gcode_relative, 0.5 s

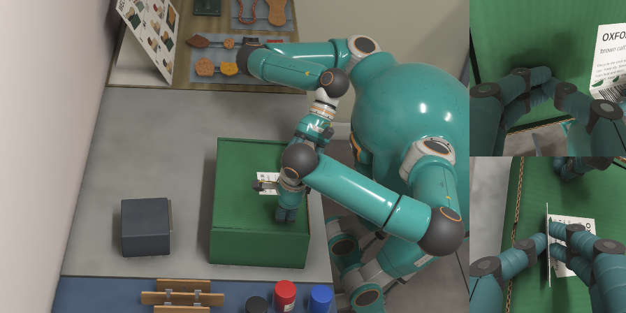R 393 169 140, 46 51 -73, 88 -12 47, 0, tips 0 -8 146, 12 8 148, -12 7 147. L 448 262 127, -5 -34 -94, -23 -91 34, 0, tips 0 3 144, 12 -5 145, -12 -5 145. Base. Camera 833 1269 1231, -19 -72 -67, -98 21 5

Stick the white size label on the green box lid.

T1 G91 G1 X5.5 Y-0.8 Z9.5
T1 M100 (thumb) 0.0 6.7 -5.3
T1 M100 (index) 0.0 -6.1 -4.1
T1 M100 (middle) 0.0 -4.3 -3.5
